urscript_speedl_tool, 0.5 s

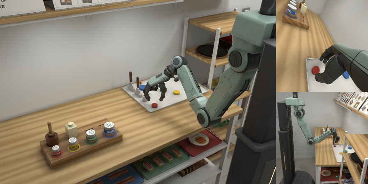R 114 863 1396, -1 100 0, -99 -1 10, 53, tips 19 20 149, 30 92 150, 9 92 150, -13 49 79. Base. Camera 928, 1 51 86, 100 -2 0

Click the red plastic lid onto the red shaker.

speedl(in_tool([0.000, -0.002, 0.075, 0.01, -0.01, 0.00]), a=5)
rq_move(138)
set_thumb([0.000, 0.000, 0.000])
set_index([0.000, 0.000, 0.000])
set_middle([0.000, 0.000, 0.000])
set_ring([0.000, 0.000, 0.000])
set_base([0.000, 0.000, 0.000])
